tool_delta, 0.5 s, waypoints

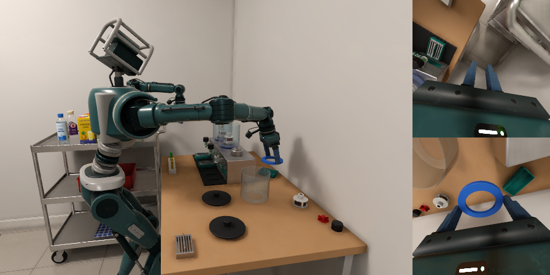R 304 361 1028, 25 97 3, -16 1 99, 95. L -171 292 1551, 0 100 -1, -50 0 87, 22. Base. Camera 504, 0 25 97, 100 0 0

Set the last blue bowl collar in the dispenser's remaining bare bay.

R597624372489500459494 L500500500
